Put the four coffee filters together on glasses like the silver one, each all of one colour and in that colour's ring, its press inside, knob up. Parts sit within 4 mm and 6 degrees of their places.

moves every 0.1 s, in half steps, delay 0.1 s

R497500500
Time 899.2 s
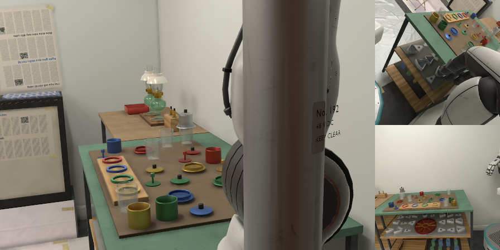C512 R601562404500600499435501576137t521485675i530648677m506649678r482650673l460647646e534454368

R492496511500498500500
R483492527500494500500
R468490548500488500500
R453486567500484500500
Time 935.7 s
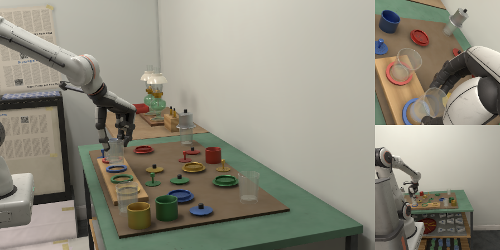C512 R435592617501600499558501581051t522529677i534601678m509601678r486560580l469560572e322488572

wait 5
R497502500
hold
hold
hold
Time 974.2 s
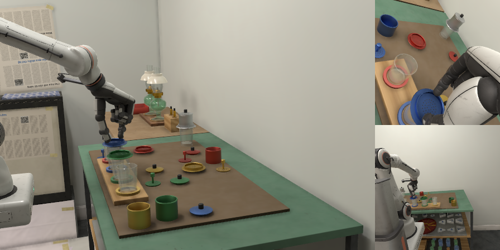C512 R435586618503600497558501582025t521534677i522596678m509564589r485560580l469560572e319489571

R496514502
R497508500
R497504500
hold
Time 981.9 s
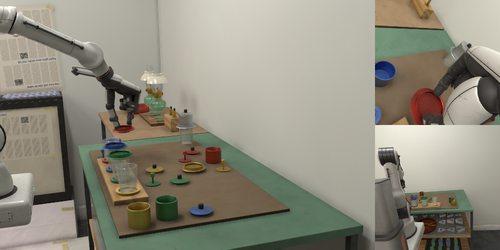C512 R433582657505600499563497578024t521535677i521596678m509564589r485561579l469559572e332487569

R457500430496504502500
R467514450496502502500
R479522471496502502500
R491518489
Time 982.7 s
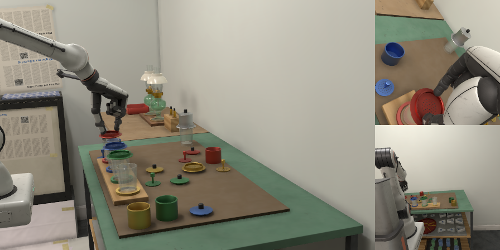C512 R426584645504600497565499576024t521535677i521596678m509564589r485561579l469559572e322489563

R496514502
R496518502497500500500
R497518500
R497514500
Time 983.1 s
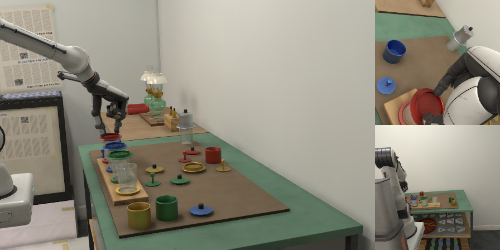C512 R426587645503600496565501576024t521535677i521596678m509564589r485561579l469559572e324489564

R497510500
hold
hold
R496502502500502500500
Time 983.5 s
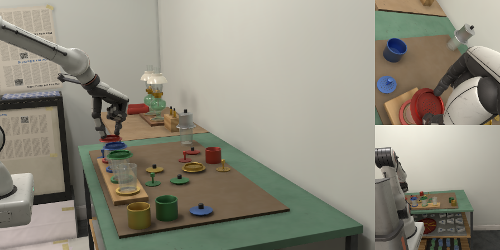C512 R426588645503600496565501576024t521535677i521596678m509564589r485561579l469559572e324489564

R496502502500504500500t501508498i501493498m500499504r500499502l501499502
R496502502500504500500t501500499i501501499m500497510r500499506l501498505
Rt500495500i500506500m499500510r501495510l502496509
R497502500500502500500t500494500i500507500m499499507r500497511l501497509
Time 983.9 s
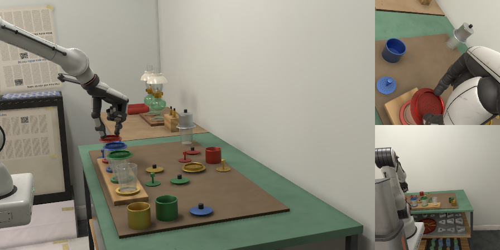C512 R426588645503600497567501574025t521534676i522598678m509562598r486558586l469557578e324489564

R499498502m500500503r500499507
R502482501498502499500i500502500m500500503r500500503
R508466499498504499500m500500503r500500502l501500502
R529466491501506498500m500500503
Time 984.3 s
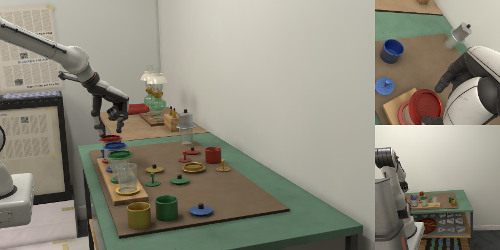C512 R427586645503600496568501574033t521529676i521604678m509562602r486557593l470555583e323489563

R553478484500508500500m500500503
R577494478500510500500
R592510474500512500500
R596522472500514497500m500500501
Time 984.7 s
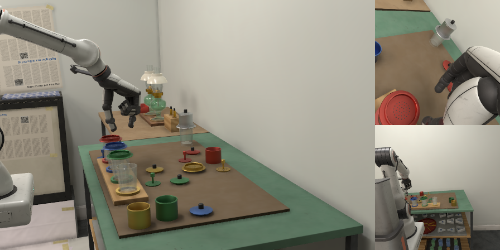C512 R443582640502600497573501568033t521529676i522604678m509562605r486557594l470555585e331487570

R599530472500514497500
R597536471500514497500
R596540472500514497500
R593542473498514496500
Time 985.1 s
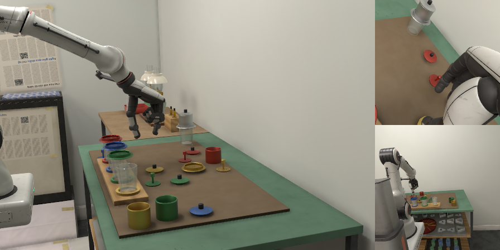C512 R465589633501600496580501560033t521529676i522604678m509562605r486557594l470555585e348487578

R593542473499514494500
R593546473501514496500
R591548472501514496500
R586548475499514494500
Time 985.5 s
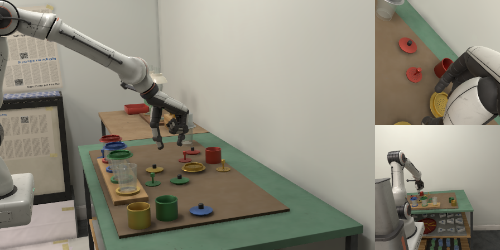C512 R483597628501600496585501552033t521529676i522604678m509562605r486557594l470555585e362490581

R577546478499512494500
R559540483500508497500
R537532489500506497500
R517516497
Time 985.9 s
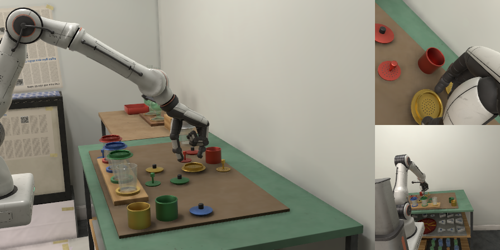C512 R500607623501600496589501545033t521529676i522604678m509562605r486557594l470555585e379496584

hold
hold
R494502501
R497504500
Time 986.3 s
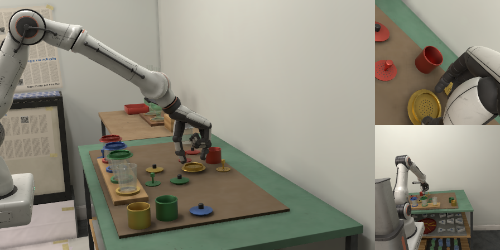C512 R500608623502600496589500545033t521529676i522604678m509562605r486557594l470555585e379497584

R496510502
R496518502500500497500
R496516502
R496510502
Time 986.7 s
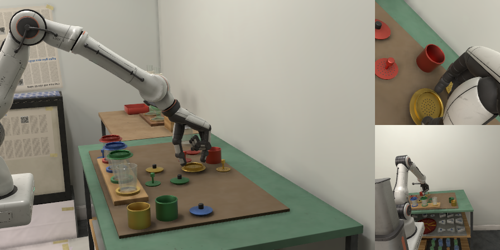C512 R500610623503600495589499545033t521529676i522604678m509562605r486557594l470555585e380497584

hold
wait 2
Rt501505500i500496500
hold
Ri500496500
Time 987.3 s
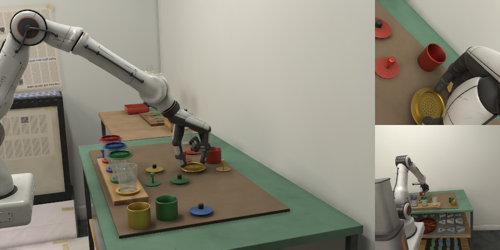C512 R500611623503600495589499545030t521531676i522602678m509562605r486557594l470555585e380497584

Rt500504500i500496500
Ri500496500
Rt500503500i500496500
Rt500504500i499500500
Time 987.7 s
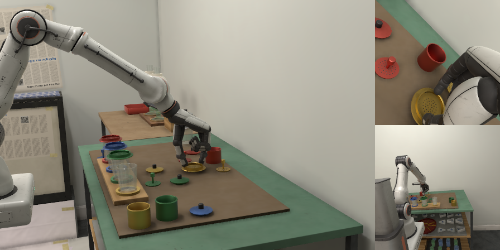C512 R500611623503600495589499545023t522536677i522598678m509562605r486557594l470555585e380497584

Rt500499500
Rt500503499i500496499m500500499r500500499l500501499
Rt500507498i501491498m500500496r500500496l500501497
Rt501511498i502487498m500499495l501500496
R497502500m500500495r500500496l501501496
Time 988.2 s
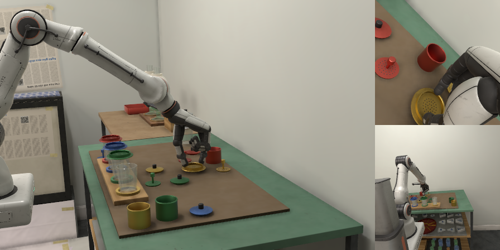C512 R500611623503600495589499545023t521536676i522598678m509562602r486557591l470556582e380497584

Rm500500495r500500496l501501496
Ri501488497m500500496r500500496l501501496
Rm500500496r500501496
Rm500500496r500501496l500501497
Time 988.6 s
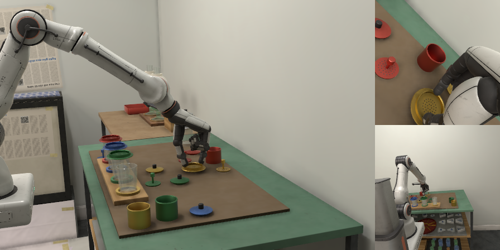C512 R500611623503600495589499545023t521536677i522597678m509562596r486557586l470557577e380497584

Rm500500496r500501496l500501497
R497500500m500500496r500501496l500501497
R497498500
R497494500m500501497r499502498l500501498
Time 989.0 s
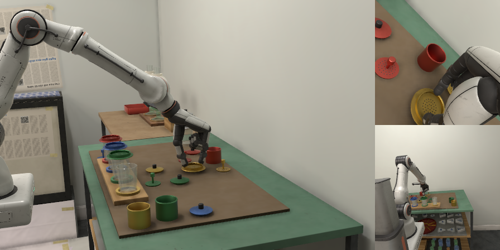C512 R500611623503600495589499545023t521535677i522597678m509562591r486558581l470558574e380497584

R497492500
R497494500
Rm500501499r500502499
hold
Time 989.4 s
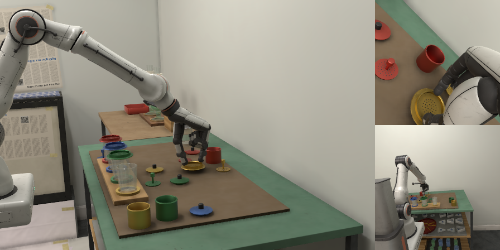C512 R500609623503600495589499545024t521535677i522597678m509564589r486561580l469559572e379497584

R497500500
hold
R495490497
R491474491
R479460478500502500500
R463452459502506501500
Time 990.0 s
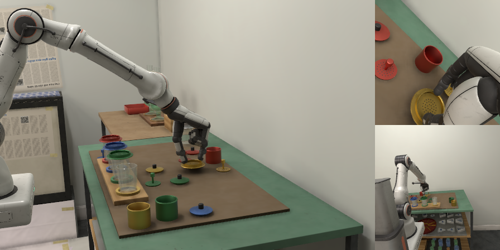C512 R499605621503600495589499545024t521535677i522597678m509564589r486561580l469559572e375494583

R451450441502508501500
R443454432500508500500
R441460428499508502500
R437464426499508502500
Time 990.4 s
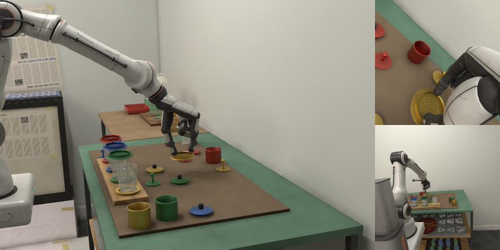C512 R488595608504600496592498539024t521535677i522597678m509564589r486561580l469559572e359489577

R436466425500508503500
R437470423499506504500
R435472422498508503500
R435476422499508502500
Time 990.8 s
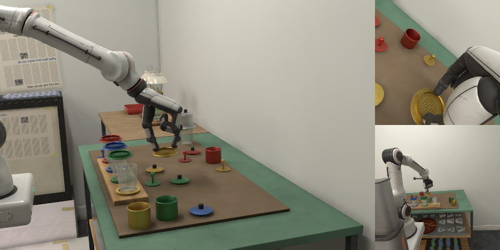C512 R475587591503600497594498534024t521535677i522597678m509564589r486561580l469559572e342487575

R434478421499508502500
R436482420499508504500
R437486423499508504500
R439494427498508503500
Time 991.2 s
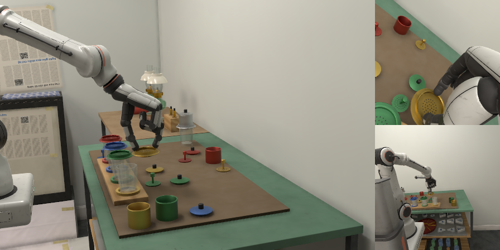C512 R461582574503600497596498528024t521535677i522597678m509564589r486561580l469559572e327488577

R450504440498506503500
R467516460499504504500
R482518477498502503500
R491510491
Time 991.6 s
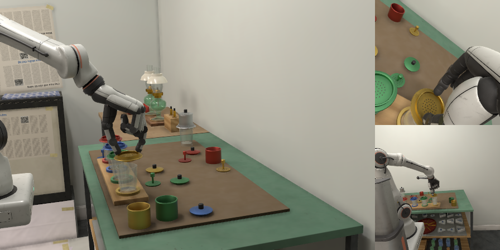C512 R452584563502600497597499523024t521535677i522597678m509564589r486561580l469559572e323488580

hold
hold
R497508500
R497516500500500503500
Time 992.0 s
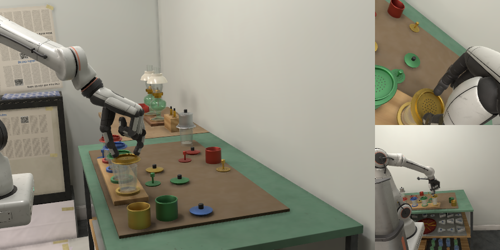C512 R452584562502600496597499523024t521535677i522597678m509564589r486561580l469559572e323488580

R497520500
R497518500
R497514500
R497508500
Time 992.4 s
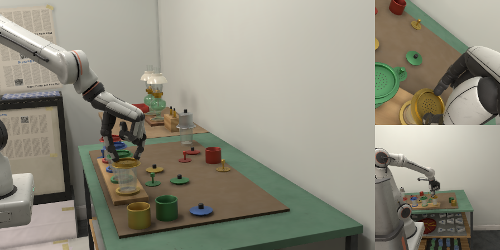C512 R452588562500600496597501523024t521535677i522597678m509564589r486561580l469559572e325488579

R497504500
hold
hold
R497504500501498498500t501510498i501491498m500500502r499500500l500500501
R497504500501496498500t500500499i500500499m500499507r500499502l501498503
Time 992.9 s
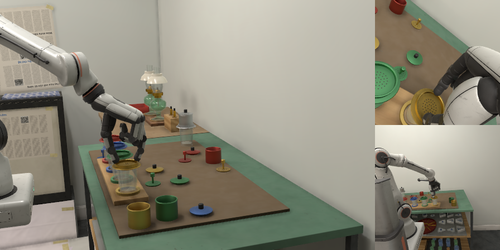C512 R452588563500600497597500523024t521535677i522597678m509564589r486561580l469559572e325488579

R497502500500496500500t500490500i500511500m500497511r500497509l501498506
R497502500t500486500i500514500m500500509r500498507l501497510
R497500500500498500500t500487500i500513500m500500509r500499505
R496498499t500494500i500505500m500500507r500500503l501499505
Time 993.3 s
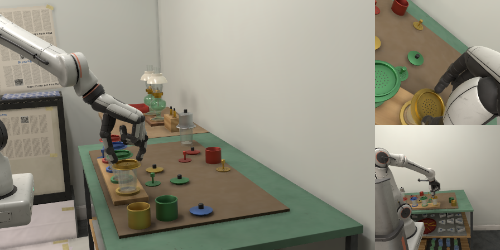C512 R452589563501600497597500526040t521525677i522609678m509562600r486558588l469556581e326488579

R496486499500498500500r500500503l501500503
R497476500r500500503
R497482500r500500503
hold
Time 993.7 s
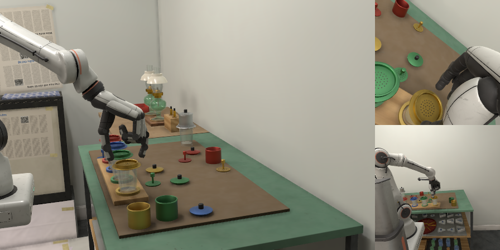C512 R452585563501600497596500527044t521521677i522612678m509561606r486558591l470555585e324488579

Rr500499502
hold
hold
Rt500496501i501506501m499500505
Rt500485502i504514502m498502528
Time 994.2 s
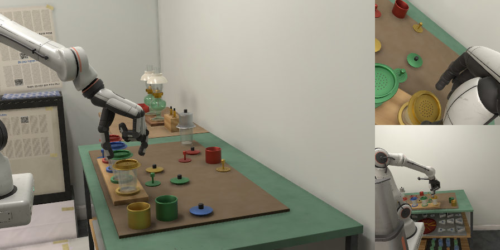C512 R452585563501600497596500527045t521521677i522612678m509561606r486557594l470555585e325488579

Rt500475501i507527501m498531558
Rt501474499i509526499m500577562
Rt500479496i508516498m502573538
Rt500488497i505510497m502552510
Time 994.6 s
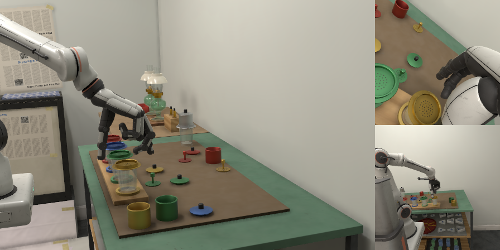C512 R452585563501600497596500527124t522490677i532643679m508627678r486557594l470555585e325488579

Rm501522500
hold
Ri500501500
hold
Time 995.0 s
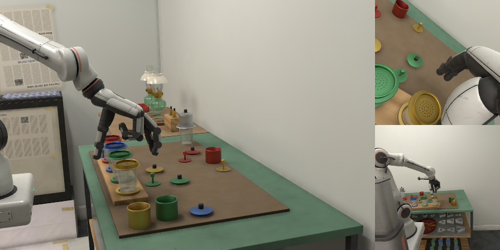C512 R452585563501600497596500527137t521484675i534649677m509649678r486557594l470555585e325488579

hold
R502506484500508500500t500510502i500491501m500495500
R507510463500516500500t500515502i500486501m500490500
R513514443501524498500t500515501i500486500m500488500
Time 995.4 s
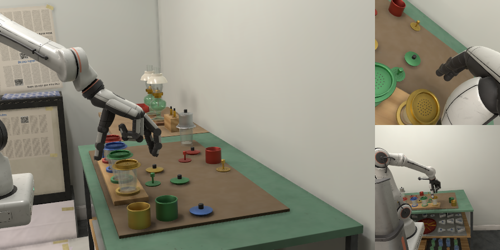C512 R453586559500600497598500521127t521493677i533639678m509644678r486557594l470555585e326488579

R517518431501528498500t500511500i500488500m500488500
R517522424500532500500t500510499i500487500m500488500
R518522422500532500500t500511500i500487500m500488500
R520522421498534499500t500512500i500488500m500488500
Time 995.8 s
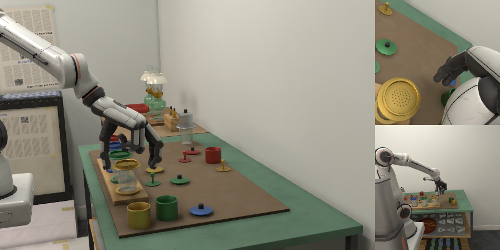C512 R457590543500600499600500498096t521508676i533622678m509628678r486557594l470555585e334487577

R518522420498534499500t500511500i500495500m500488500
R517524421498532499500t500503500i500496500m500495500
R518524422498532499500t500503500m500495500
R516526426498532499500t500501500m500499500l500500499
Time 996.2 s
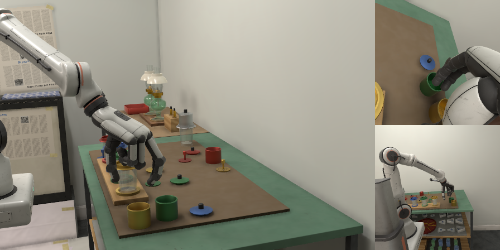C512 R462594525499600500596501473079t522517677i533615678m509618678r486557594l470555585e343487573

R515526430498530499500t500505500i500497500m500497500r500500497l500500497
R512526445498524499500t500499500i500499500m500499500r499500500l500500499
R505522465497516500500t500503500i500498500m500497500r500500499
R500512483t500499500i500501500m500499500r500500502l500500502
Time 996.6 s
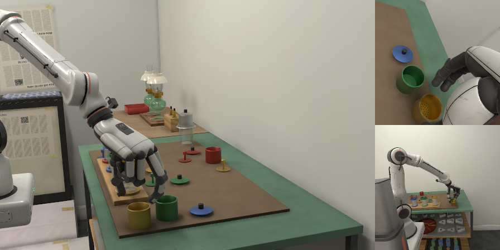C512 R465600513499600501590501456074t521519677i533613678m509615678r486557593l470555584e351488568

Rm500499500
R497502500
R497502500498500499500l501500500
hold
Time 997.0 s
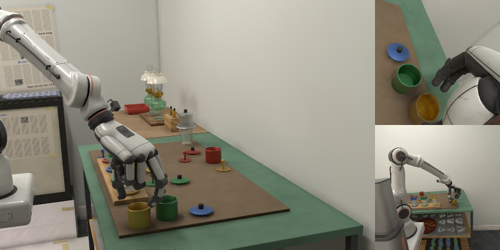C512 R465600513499600500589500455074t521519677i533614678m509614678r486557594l469555585e351488568

hold
R496522499t500503500i500497500m500497500
R496542499t500505500i500495500m500495500
R497542500m500495500
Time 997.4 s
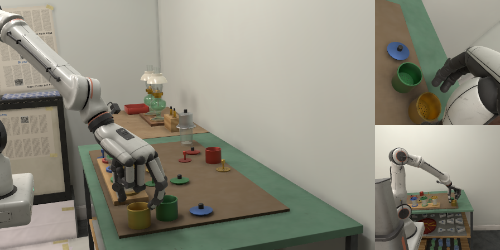C512 R465604513499600500589500455069t522521677i533611678m509612678r486557594l470555585e353488567

R497526500t500504500i500495500m500495500
R496514499t500504500i500495500m500495500
R496506499t500504500i500495500m500495500
Rt500504500i500495500m500495500
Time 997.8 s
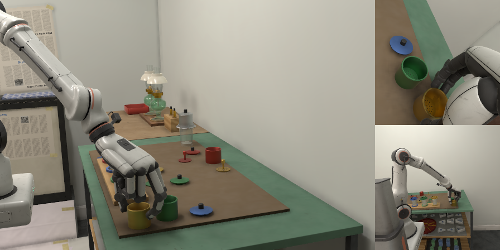C512 R465608513499600500589500455058t522526677i533605678m509605678r486557594l470555585e355488566

Rt500504500i500496500m500495500
Rt500504500i500496500m500495500
Rt499500500i501500500m500499500
Rt500504499i500499500m500499499r500500499l500500499
Rt500509498i500498499m500497498r500500496l500500496
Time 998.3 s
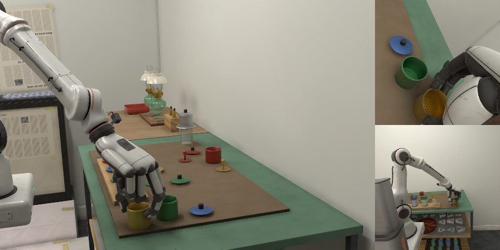C512 R465608513500600500589500455053t522527677i534602678m509602678r486557594l470555585e355488566

Rt501511498i499496499m500495498l501500496
Rr500500496l501501496
R497498500i499495500m500494499r500500496l501501496
R497482500r500500496
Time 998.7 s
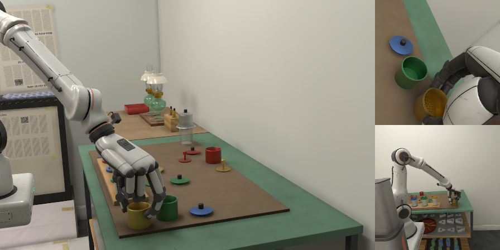C512 R465608513500600500589500455052t522529676i534602678m509602678r486557589l470556580e355488566

R496462502498498499500r500501496l501501497
R492440511500494500500i500495499r500501496l500501497
R489426526500488500500
R485422546500482500500r499501496l500501497
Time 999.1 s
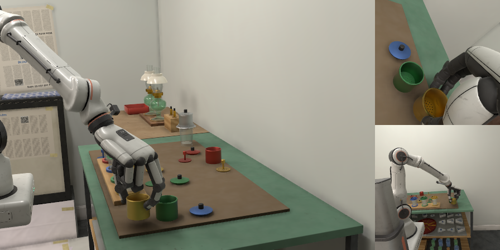C512 R464598514500600499591500458051t522529676i534601678m509602678r486557584l470557576e348487570

R479430561502476501500
R477442574502470501500
R475454580503466500500i499496499r500502498l500501498
R474466585504464501500
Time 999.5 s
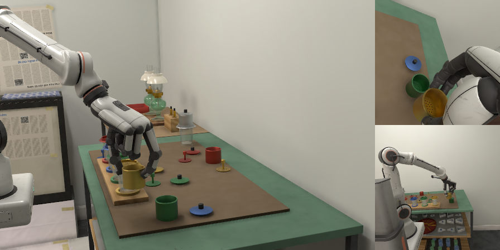C512 R461583528500600498597499476051t522529676i534601678m509601678r486558581l469558573e335487577

R474474585503466502500
R474482585503466502500r499502499
R471488585504466501500
R474496582504466501500
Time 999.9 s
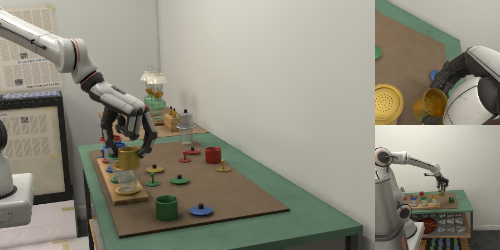C512 R456578546500600498600500501051t522529676i534601678m509601678r486561579l469559572e326488580

R477500574504470501500
R482508560504476501500
R487512540503484500500
R491510520
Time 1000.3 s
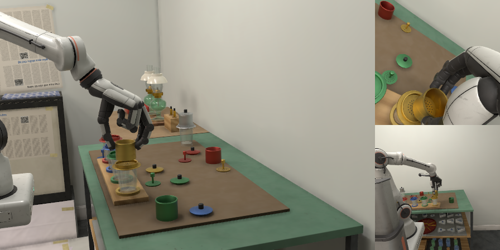C512 R452578559500600499598500520051t522529676i534601678m509601678r485561579l469559572e323488580

R495504507502498501500
hold
hold
R497508500503500500500
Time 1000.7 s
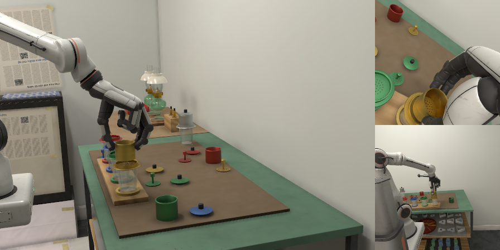C512 R451579562500600499597500523051t522529676i534601678m509601678r485561579l469559572e323488580

R499516502
R499520502502500501500
R497520500
R497516500
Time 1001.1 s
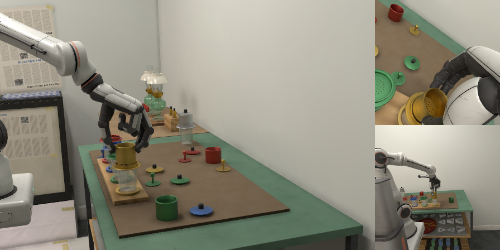C512 R452582562499600501597501523051t522529676i534601678m509601678r485561579l469559572e325488580

R497510500
hold
hold
Rt500507499i500497499m500496499
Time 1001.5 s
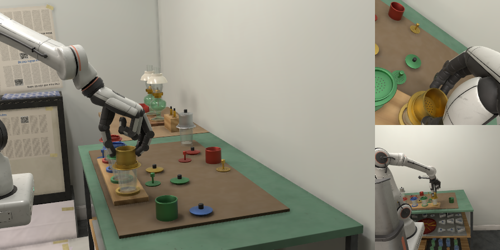C512 R452583562499600501597501523051t522529676i534601678m509601678r485561579l469559572e325488580

R497502500500504500500t500502500i500499500m500499500
Rt500499500i500501500m500501500
R497498500500502500500t500499500
R496482499t500498500i500502500m500502500
R497462500t500498500i500503500m500503500
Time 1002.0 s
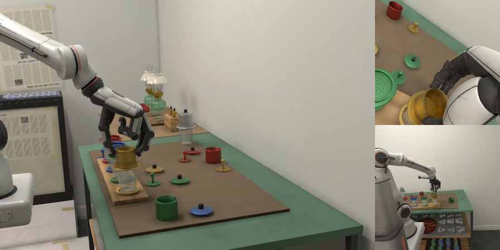C512 R452583562499600501598501521055t521527676i534603678m509603678r485561579l469559572e324488580

R500456497500502500500t500495500i500507500m500507500r500499502l500499502
R505462489500504500500t500492500i500510500m500510500
R521478471500508500500t500494500r500497509l500499506
R535496454500514500500r500498506l502496506
